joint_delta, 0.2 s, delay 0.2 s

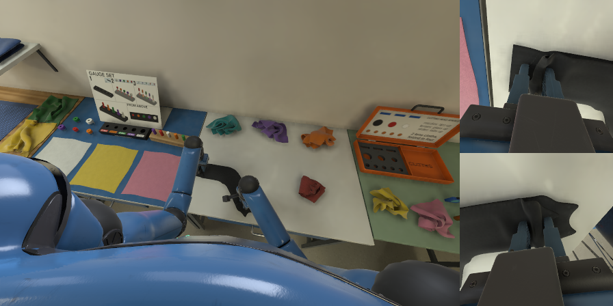R joints -37 -4 102 0 -98 93, 342 -15 817, 0 0 -100, -82 -57 0, 24. L joints 3 8 88 0 -96 -3, 486 237 817, 0 0 -100, -1 -100 0, 24. Torso joints 733. Base. Head 10 58. Camera 97 12 1644, 52 9 -85, 17 -98 0

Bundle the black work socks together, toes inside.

R499488511500501501515 L513501496500502487516 B500500500 E501500
